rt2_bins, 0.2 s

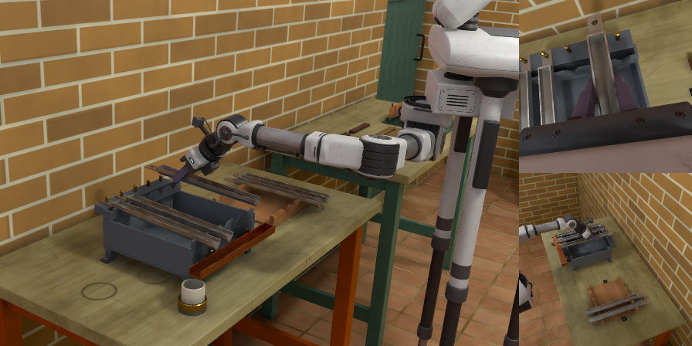R 870 160 189, 63 -30 -71, -42 -91 1, 28. Base. Camera 492 1777 792, 10 -94 -33, -99 -13 6

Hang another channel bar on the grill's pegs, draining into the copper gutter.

0 134 146 123 128 128 128 214 128 128 128
